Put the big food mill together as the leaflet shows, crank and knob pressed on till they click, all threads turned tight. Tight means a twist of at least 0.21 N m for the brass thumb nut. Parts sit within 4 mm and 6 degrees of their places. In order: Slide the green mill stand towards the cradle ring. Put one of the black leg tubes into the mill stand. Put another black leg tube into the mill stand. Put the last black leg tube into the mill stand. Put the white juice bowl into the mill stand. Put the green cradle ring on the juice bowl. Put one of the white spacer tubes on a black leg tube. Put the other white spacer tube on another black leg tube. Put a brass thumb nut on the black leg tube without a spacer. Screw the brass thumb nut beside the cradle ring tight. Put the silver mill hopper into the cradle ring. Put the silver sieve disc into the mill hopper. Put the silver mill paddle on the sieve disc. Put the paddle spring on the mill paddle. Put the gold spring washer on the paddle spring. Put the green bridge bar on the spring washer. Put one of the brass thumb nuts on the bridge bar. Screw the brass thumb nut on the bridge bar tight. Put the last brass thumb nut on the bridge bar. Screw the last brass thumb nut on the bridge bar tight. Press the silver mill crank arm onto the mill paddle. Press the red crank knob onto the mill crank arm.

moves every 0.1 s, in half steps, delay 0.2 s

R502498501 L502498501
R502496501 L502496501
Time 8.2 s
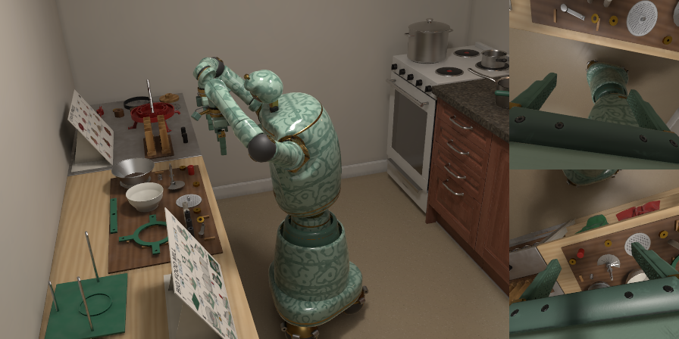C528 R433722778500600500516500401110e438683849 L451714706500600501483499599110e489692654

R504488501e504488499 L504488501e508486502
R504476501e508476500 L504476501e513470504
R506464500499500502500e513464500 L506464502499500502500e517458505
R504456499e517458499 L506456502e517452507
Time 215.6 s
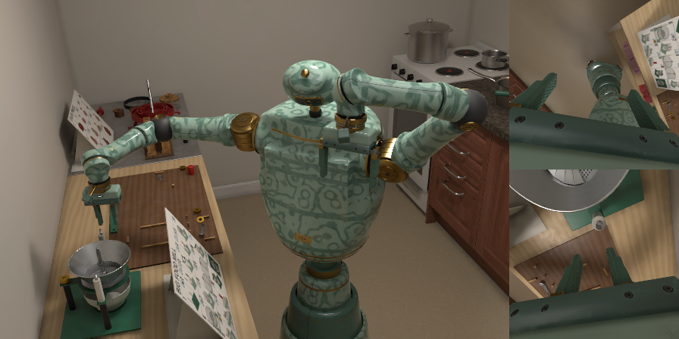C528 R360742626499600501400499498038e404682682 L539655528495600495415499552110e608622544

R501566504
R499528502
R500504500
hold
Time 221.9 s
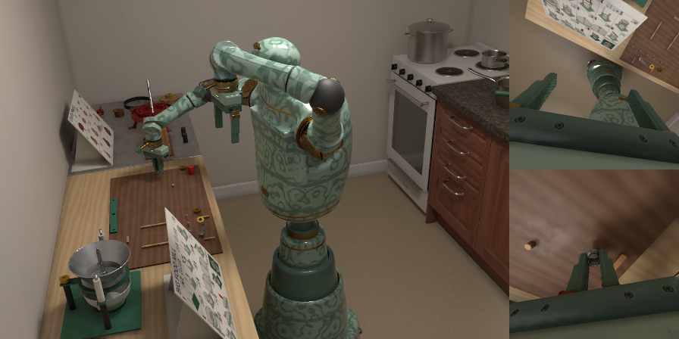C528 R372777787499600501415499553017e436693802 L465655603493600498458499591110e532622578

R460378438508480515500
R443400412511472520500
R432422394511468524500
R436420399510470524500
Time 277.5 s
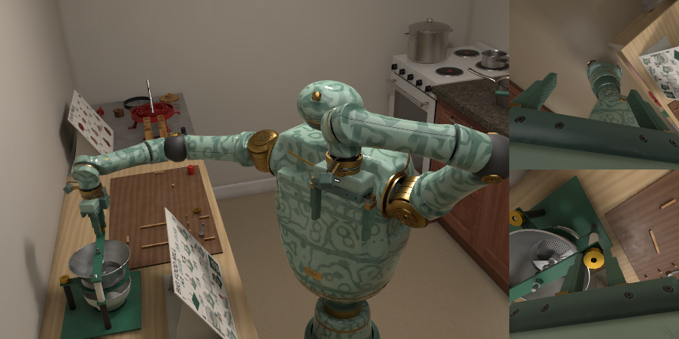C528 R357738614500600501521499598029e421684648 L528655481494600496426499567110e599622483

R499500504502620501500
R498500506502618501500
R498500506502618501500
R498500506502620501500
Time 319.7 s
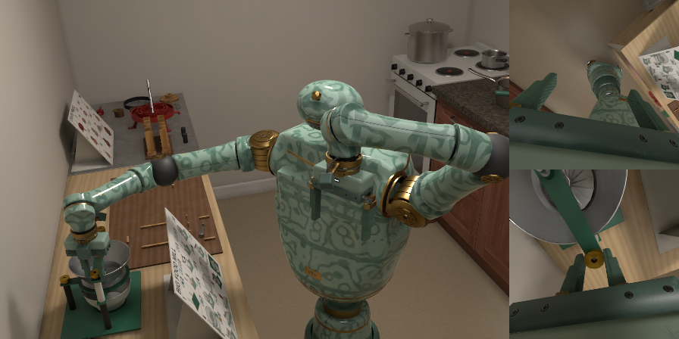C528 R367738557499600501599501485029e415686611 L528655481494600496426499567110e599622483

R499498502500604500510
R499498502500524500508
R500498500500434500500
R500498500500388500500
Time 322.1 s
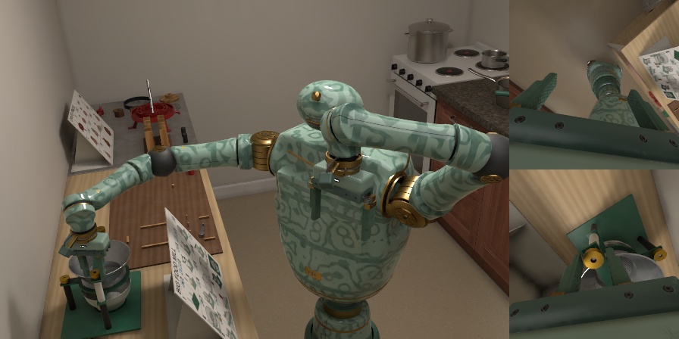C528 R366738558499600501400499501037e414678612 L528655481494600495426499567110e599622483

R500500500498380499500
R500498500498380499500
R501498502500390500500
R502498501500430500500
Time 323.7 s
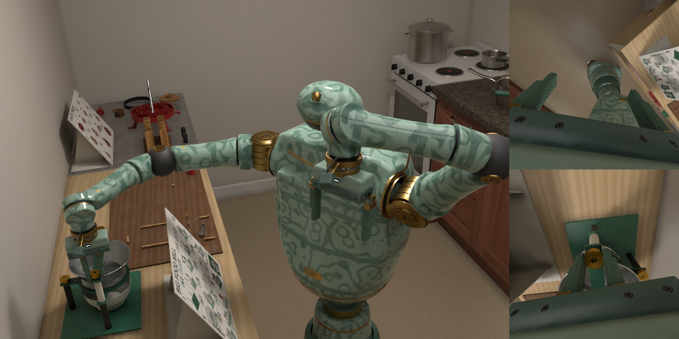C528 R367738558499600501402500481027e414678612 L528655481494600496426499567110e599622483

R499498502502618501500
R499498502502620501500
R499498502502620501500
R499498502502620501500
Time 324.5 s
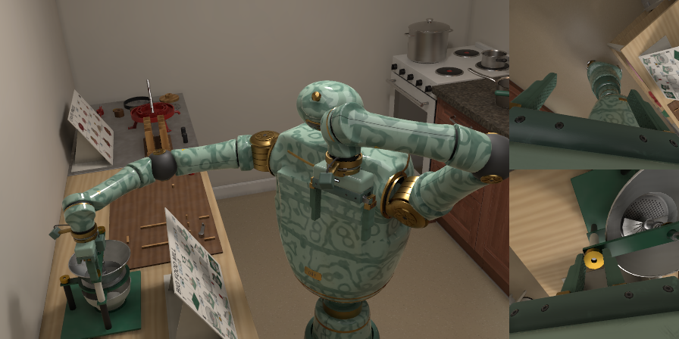C528 R367738558500600501487499599027e414681612 L528655481494600496426499567110e599622483

R499498502502620501500
R499498502502620501500
R499498502502620501500
R499498502502618501500
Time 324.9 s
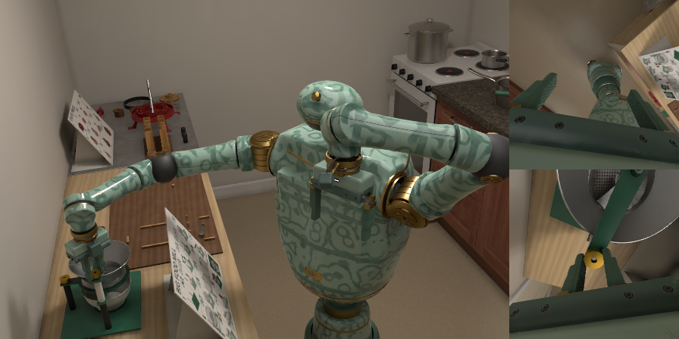C528 R367738557499600501575500566027e414683612 L528655481494600496426499567110e599622483

R499498502500618500500e500518492
R499498502500620500500
R498498501500620500500
R498498501500620500500
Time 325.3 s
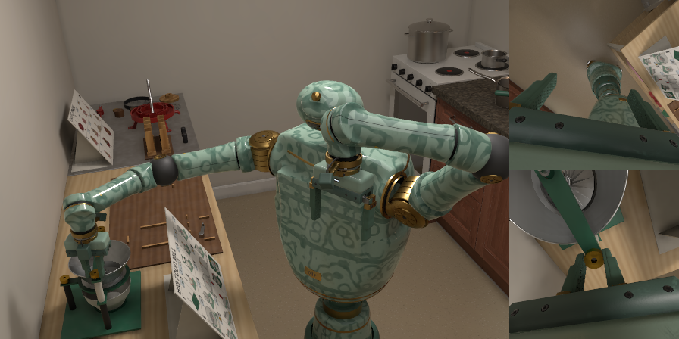C528 R367738557499600501600501496027e415686612 L528655481494600495426499567110e599622483

R498498501500604500510
R499498502500522500500
R499498502500434500500
R502498501500390500500
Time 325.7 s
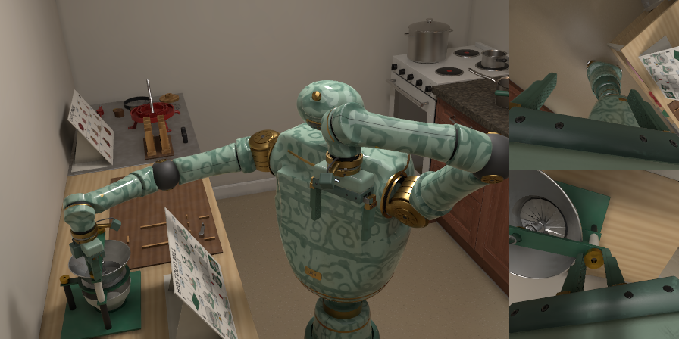C528 R367738558499600501555501417035e415689611 L528655481494600496426499567110e599622483

R502498501500380500500
R502500501500380500500
R500500500500380500500
R500500500500382500500
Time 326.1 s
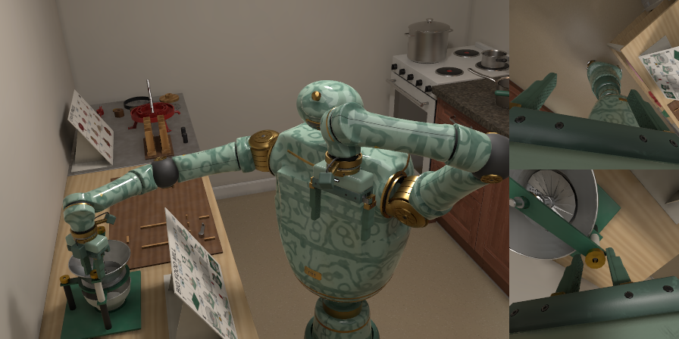C528 R367738558499600501594501466037e415687611 L528655481494600495426499567110e599622483

R500498500500382500500
R502498501500380500500
R502498501500380500500
R499500502500380500500
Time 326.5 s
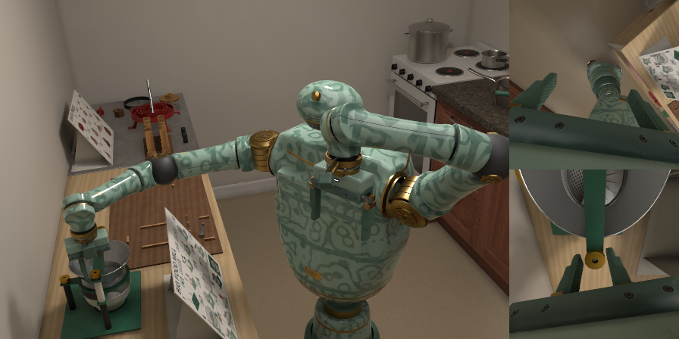C528 R366738558499600501587500550037e415684612 L528655481494600495426499567110e599622483

R500498500500382500500
R502498501500382500500
R502498501500380500500
R499500502500382500500
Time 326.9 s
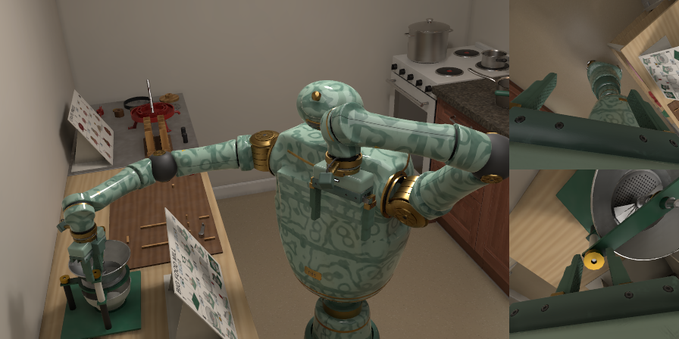C528 R366738558499600501517499598037e414682612 L528655481494600495426499567110e599622483

R500500500500382500500
R502498499500380500500
R502498501500380500500
R499498502501382498500
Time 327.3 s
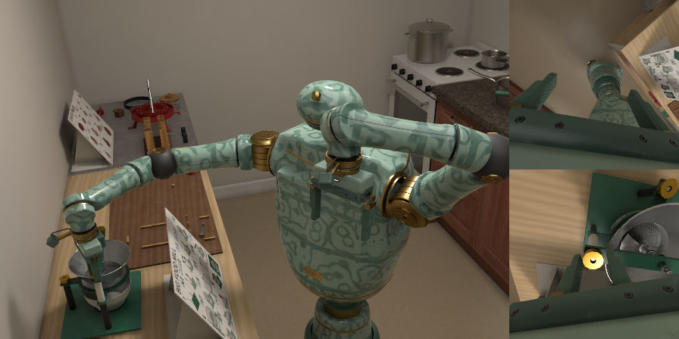C528 R366738558499600501436498577037e414679612 L528655481494600495426499567110e599622483

R500500500501382498500
R500500500498382499500
R502498501498382499500
R501498502500380500500
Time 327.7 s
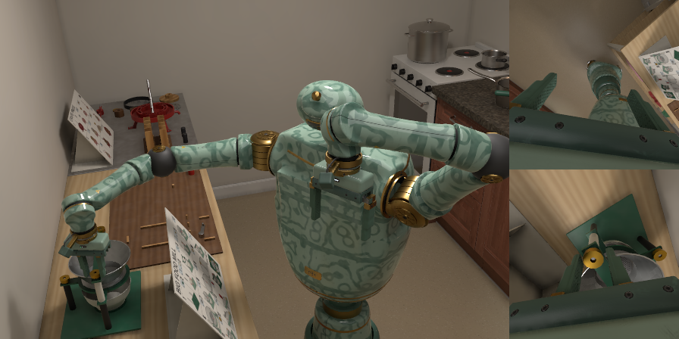C528 R366738558499600502400499500037e414678611 L528655481494600495426499567110e599622483

R500498500500380500500
R501498498501382498500
R500500500501396498480
R502500501500478500500
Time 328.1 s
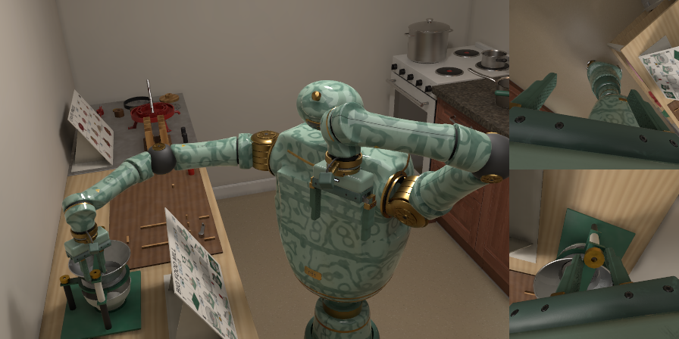C528 R366738558499600501435500424037e414676612 L528655481494600495426499567110e599622483

R499500502499566502500
R499500502500610500500
R499500502500620500500
R499500502499620502500
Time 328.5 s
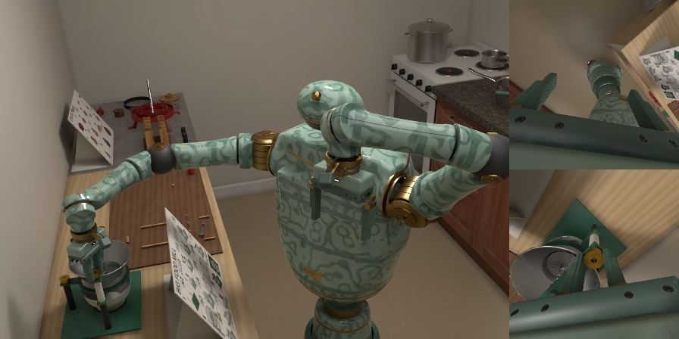C528 R367738558499600501451501413028e414675611 L528655481494600495426499567110e599622483

R499500502499620502500e498516506
R500500500500618500500
R500500500500618500500
R500500500502620501500
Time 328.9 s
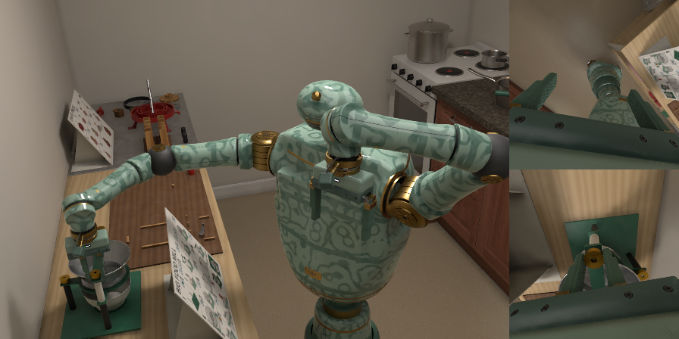C528 R367738558499600501402500481028e414677612 L528655481494600496426499567110e599622483

R499500502502620501500
R499500502501618502500
R499500502501620502500
R498500501501620502500
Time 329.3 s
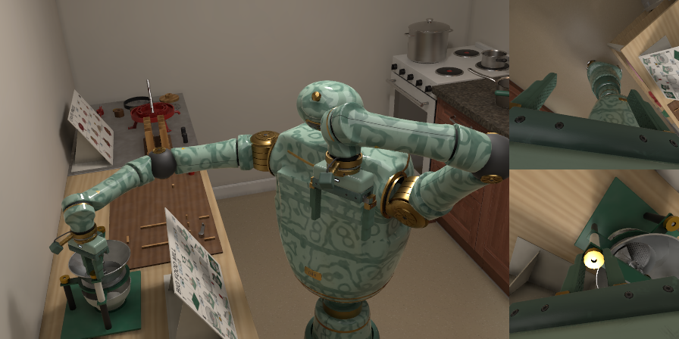C528 R367738558500600501422499563028e414680611 L528655481494600495426499567110e599622483

R498500501502620501500
R498500501502618501500
R499500502499618502500
R499500502499620502500
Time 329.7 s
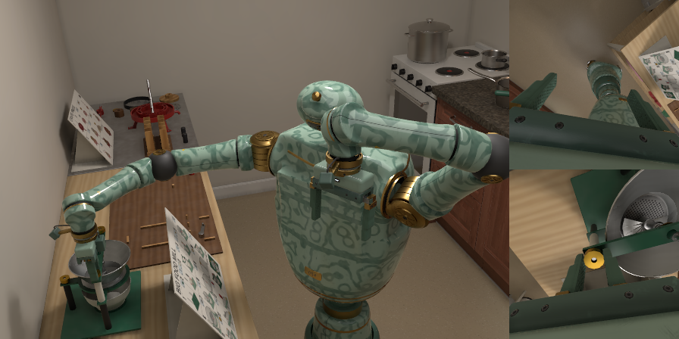C528 R367738558500600501498499600028e414681612 L528655481494600495426499567110e599622483

R499500502500620500500
R500498500500620500500
R500498500500618500500
R500498500500618500500
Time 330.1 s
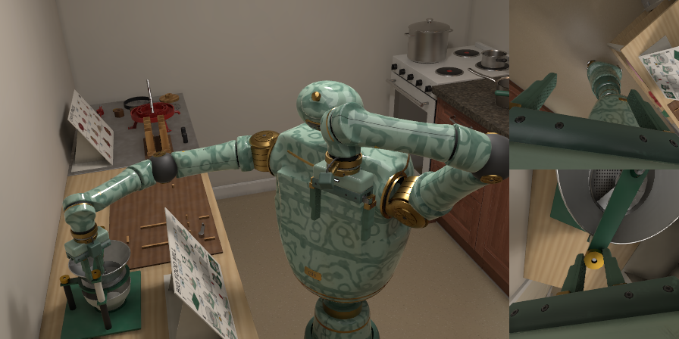C528 R367738558499600501575500566027e414684612 L528655481494600495426499567110e599622483

R500498500500620500500
R498498499500620500500
R498498501500618500500
R498498501500620500500
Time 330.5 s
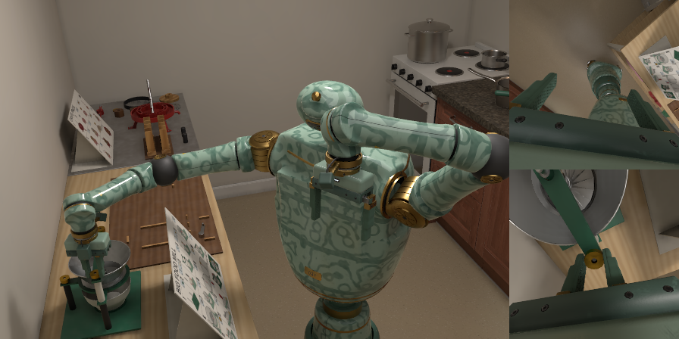C528 R367738558499600501599501485027e415686612 L528655481494600495426499567110e599622483

R498498501500612500500e504518495
R498498501500572500500
hold
hold
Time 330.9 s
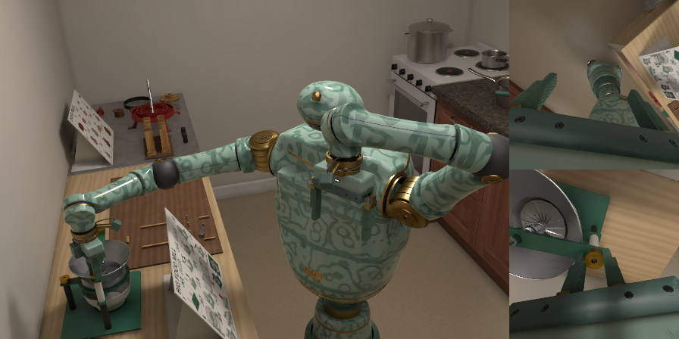C528 R367739558500600501554501416027e415689611 L528655481494600495426499567110e599622483

hold
R496498501500450500510
R498498501500400500500
R498498501500378500500
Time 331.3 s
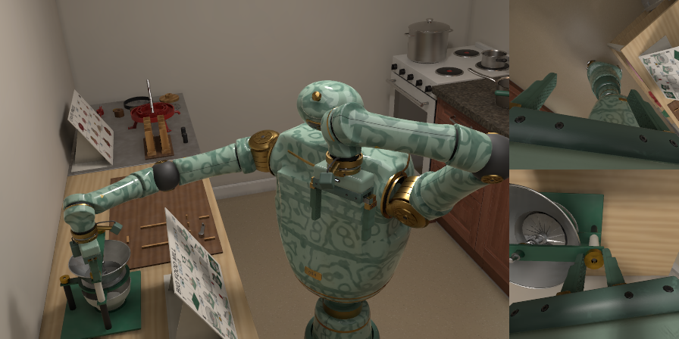C528 R367739558500600501543501410027e415690611 L528655481494600495426499567110e599622483

R500500500500378500500
R502498499500378500500
R502498501500378500500
R502498501500378500500
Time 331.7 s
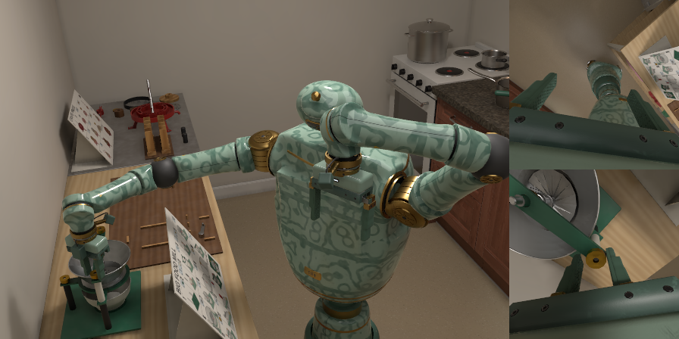C528 R366739558499600501595501467037e415687611 L527655481494600495426499567110e599622483

R502500501500378500500
R500500500498378499500
R500498500500378500500
R500498500500380500500
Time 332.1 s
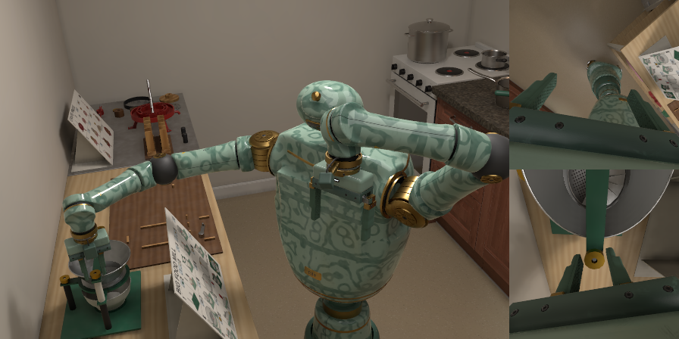C528 R367739558499600502585500553037e415684612 L528655481494600495426499567110e599622483

R502498501500380500500
R501500502501378498500
R500498500501378498500
R500498500498378499500
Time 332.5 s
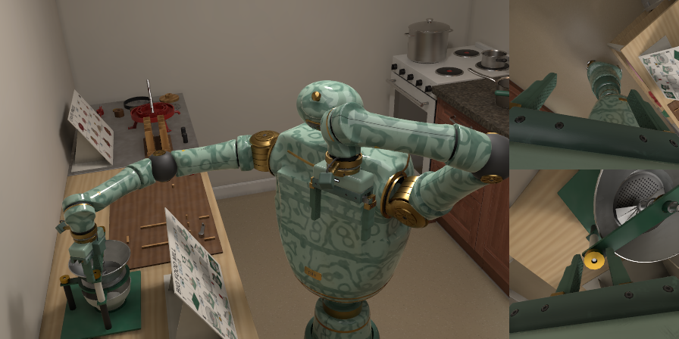C528 R367739558499600501512499599037e414682612 L528655481494600495426499567110e599622483

R500498500498378499500
R501500502500378500500
R502500501500380500500
R500498500500378500500
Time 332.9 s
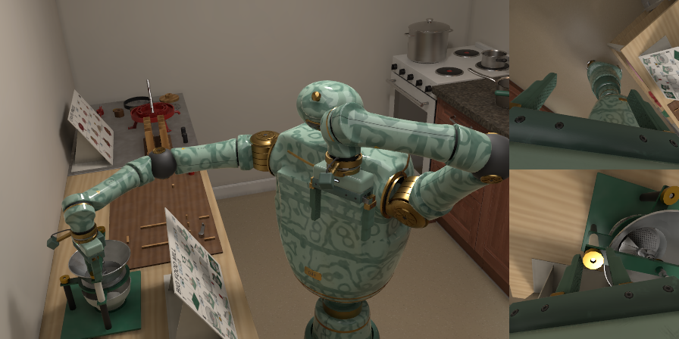C528 R366738558499600501430499571037e414679612 L528655481494600495426499567110e599622483

R500498500500378500500
R502498501499378498500
R502500501501378498500
R500500500500378500500
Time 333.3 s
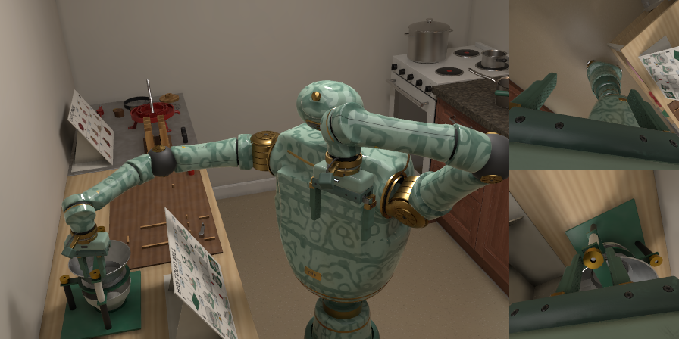C528 R366738558499600501400499490037e414677612 L528655481494600495426499567110e599622483

R500498500498378499500
R499498502498380499500
R502500501500394500480
R502500501502474501500
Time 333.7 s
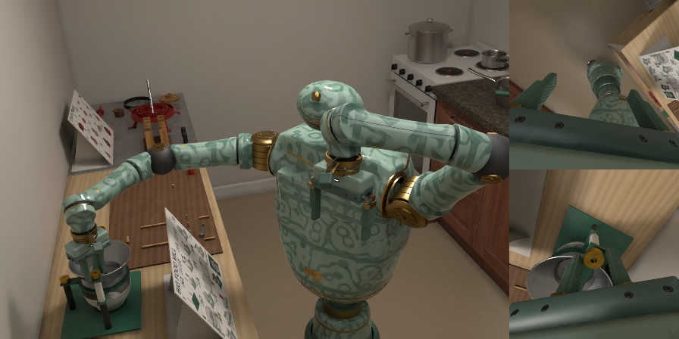C528 R366738558499600501445501416037e414676611 L528655481494600496426499567110e599622483

R500498500500562500500
R500498500500608500500
R500498500500616500500
R502500501500616500500
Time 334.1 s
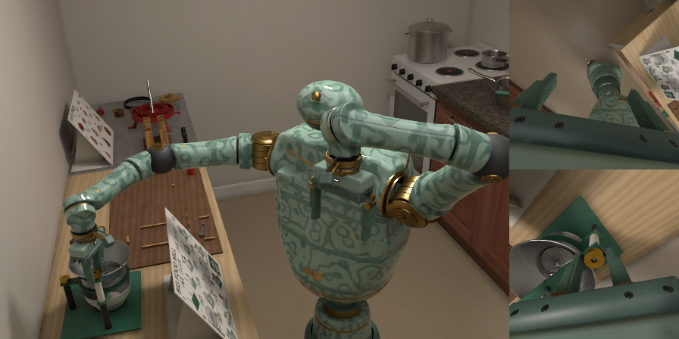C528 R366739558499600501464501407037e414675611 L528655481494600495426499567110e599622483

R500500500500616500500
R500500500500616500500
R500498500500616500500e500514500
R500498500500616500500
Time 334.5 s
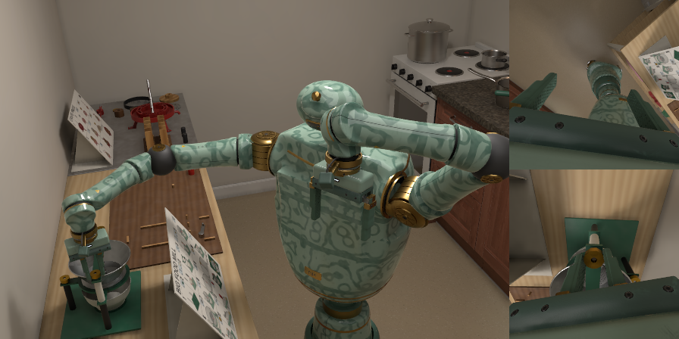C528 R367739558499600501406500465028e414677611 L528655481494600495426499567110e599622483

R500498500499618502500
R498498499501616502500
R498498499502616501500
R498498501499616502500
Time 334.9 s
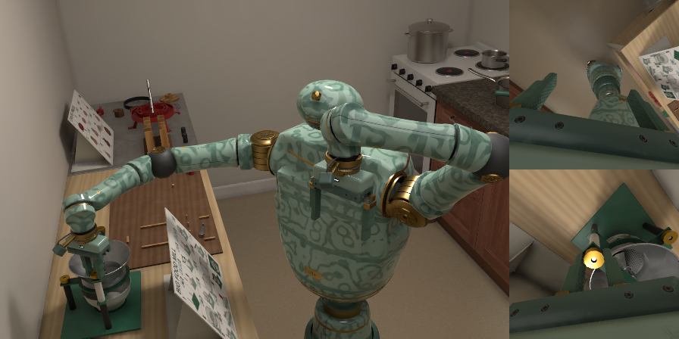C528 R367739558500600501412499548028e414679612 L528655481494600495426499567110e599622483

R498498501499616502500
R498498501501616502500
R498498501502616501500
R498498501502616501500
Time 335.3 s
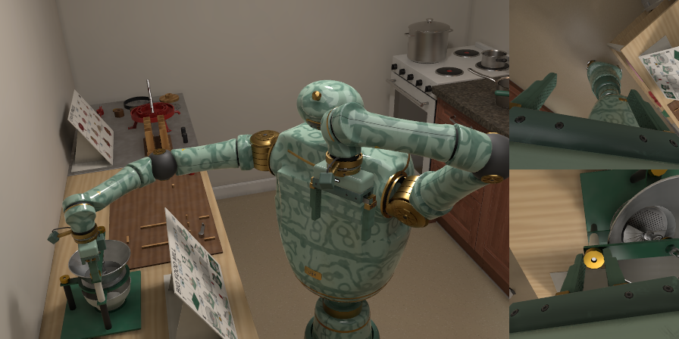C528 R367739558500600501478499598028e414681612 L528655481494600496426499567110e599622483

R498498501499616502500
R498498501501616502500
R497498503502616501500
R497498503500618500500
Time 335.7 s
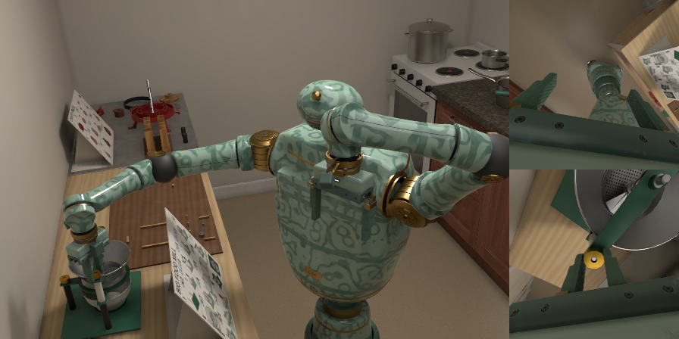C528 R367739557500600501559499581028e415683612 L528655481494600496426499567110e599622483

R497498503499614502500
R497498503499596502500
R499498504500574500500
R499498504500542500500
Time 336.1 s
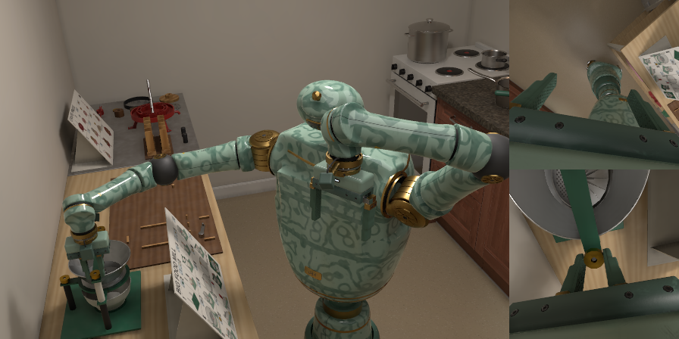C528 R367739557500600501600500510028e415685611 L528655480494600496426499567110e599622483

hold
R499498504502502501500
hold
hold
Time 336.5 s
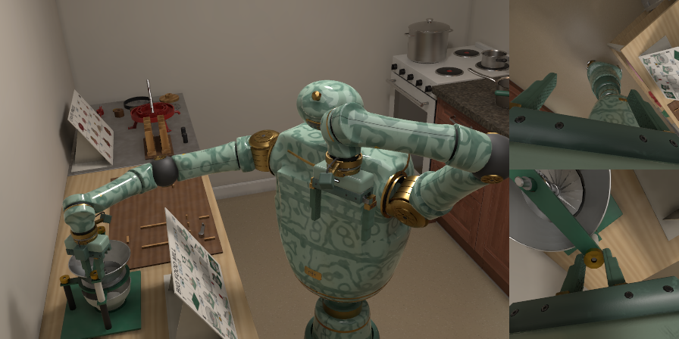C528 R367739557500600501597501476028e415686611 L528655480494600496426499567110e599622483

R499498504499534502500
R499498504499564502500
R499498504500550500500
hold
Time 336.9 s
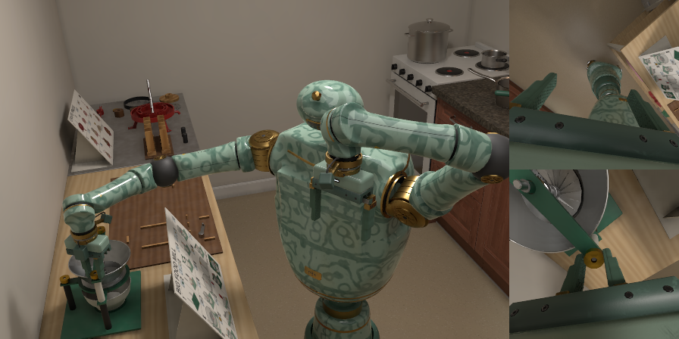C528 R367739557499600501594501466028e415686611 L528655480494600496426499567110e599622483

hold
hold
R499498504500534500500
R499498504500564500500
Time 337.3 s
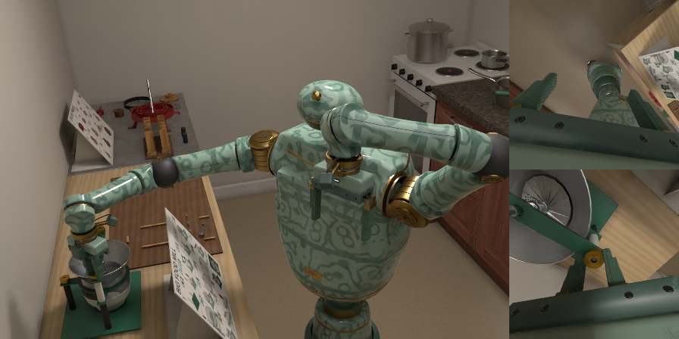C528 R367739557499600501584501447028e415687611 L528655480494600496426499567110e599622483

R499498504500550500500
hold
hold
hold
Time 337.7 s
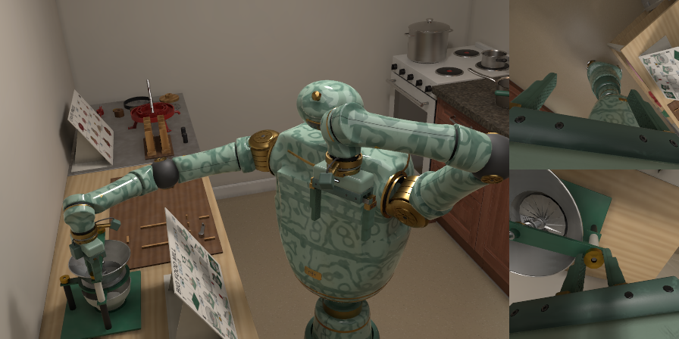C528 R367739557499600501565501424028e415688611 L528655480494600496426499567110e599622483

R499498502500528500500e501510496
R499498504500552500500
R499498504500540500500
R499498504502516501500
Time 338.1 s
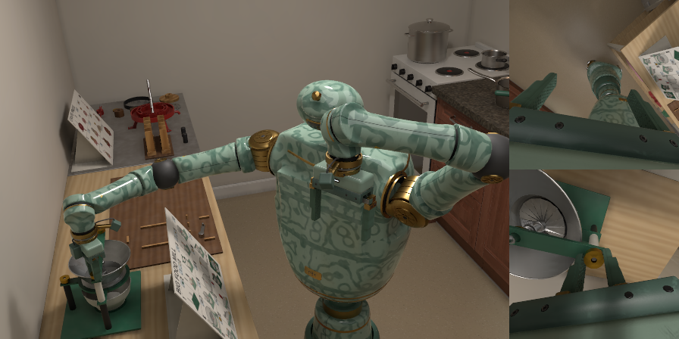C528 R367739557500600501558501418028e415689611 L528655481494600496426499567110e599622483

hold
hold
R499498502500456500510
R499498502500414500509
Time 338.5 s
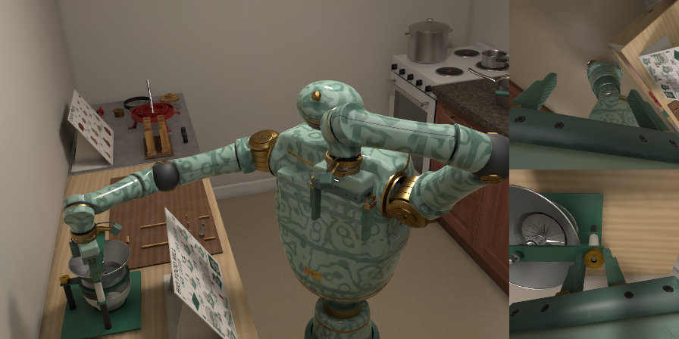C528 R367739557500600501541501409028e415690610 L528655481494600496426499567110e599622483

R499498502500394500500
R501498502500394500500
R502500501500394500500
R500500500500396500500
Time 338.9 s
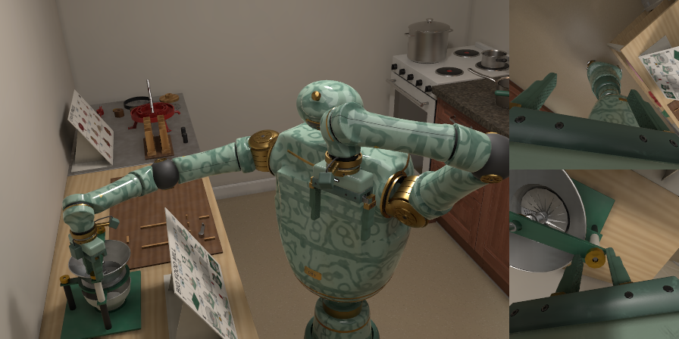C528 R366739558500600501580501439037e415688611 L528655481494600495426499567110e599622483

R500500500500396500500
R502498501500396500500
R502498501500396500500
R500498500500410500480
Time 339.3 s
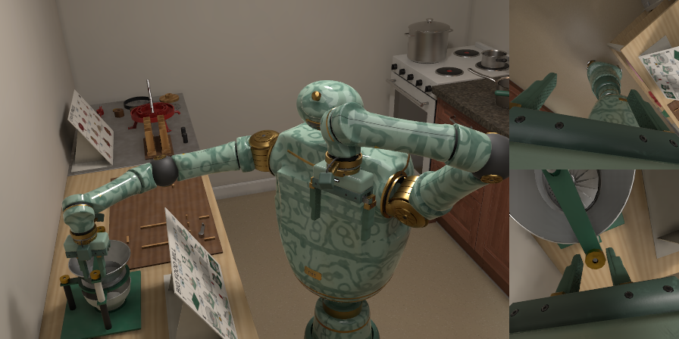C528 R366739558500600501599500512037e415685611 L528655481494600495426499567110e599622483

R500498500500480500500
R500500500500558500500
R500500500499596502500
R500500500499602502500
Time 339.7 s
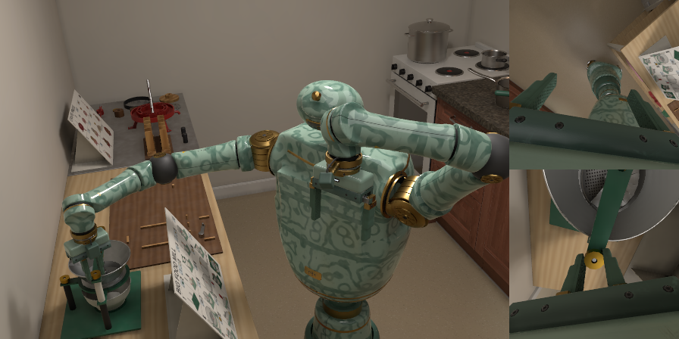C528 R367739558500600502580499560027e415684611 L528655481494600495426499567110e599622483

R500500500499592502500
R498500499499572502500
R498500499499542502500
hold
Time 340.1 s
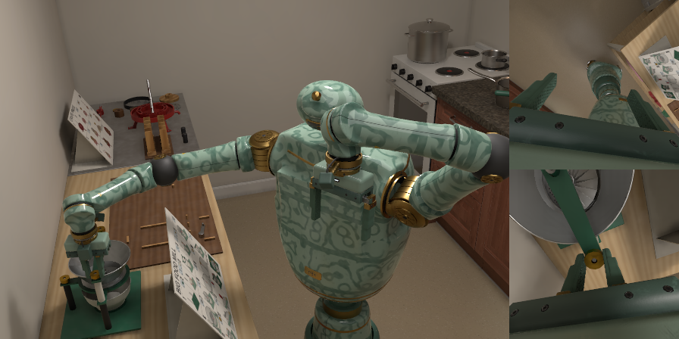C528 R367739558500600502600500495027e415686611 L528655481494600495426499567110e599622483

hold
hold
R498500499499534502500
R498500499499564502500
